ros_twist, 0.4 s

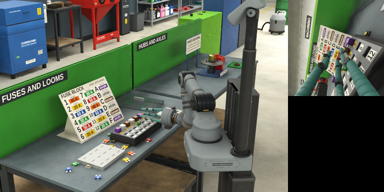R 334 -530 928, 85 -53 -5, -48 -72 -50, 34. Base. Camera 426 1730 1875, -4 -94 -35, -100 4 0

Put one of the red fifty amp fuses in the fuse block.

twist: {linear: {x: -0.001, y: -0.011, z: -0.020}, angular: {x: 0.02, y: -0.02, z: -0.01}}
gripper: {position: 0.000}
cmd_vel: {linear: {x: 0.000, y: 0.000}, angular: {z: 0.000}}
